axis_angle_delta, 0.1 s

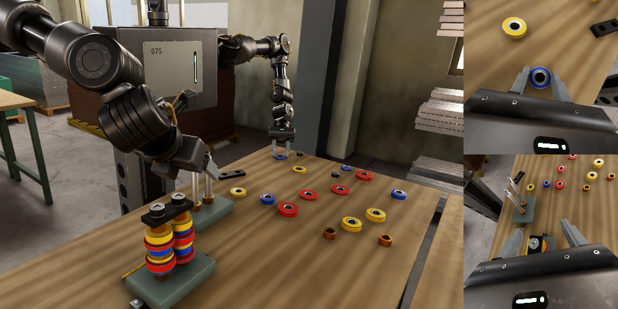R 549 -240 258, -31 68 -67, 91 41 0, 78. L 244 425 21, 46 -58 -67, -78 -63 0, 43. Base. Camera 1010 -574 518, -67 64 -37, 68 73 2

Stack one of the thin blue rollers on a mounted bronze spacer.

right position: 0.0 0.0 0.0
left position: 0.5 -2.0 2.9; rotation: 0.00 0.00 -1.00 4.0; gripper: 3.3
